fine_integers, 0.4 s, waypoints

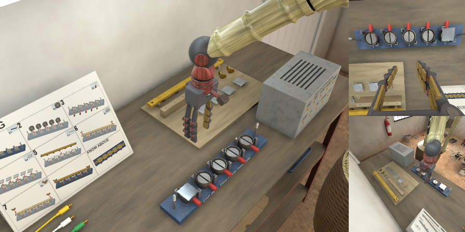R 490 386 971, 0 1 -100, -16 99 1, 60. Base. Camera -99 910 1740, 60 -44 -67, -59 -81 0
48997,38632,97113,2598,-31291,-135,5972,0,0,0

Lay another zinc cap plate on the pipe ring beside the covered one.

60484,26849,96805,2595,-31341,-35,5973,0,12,1
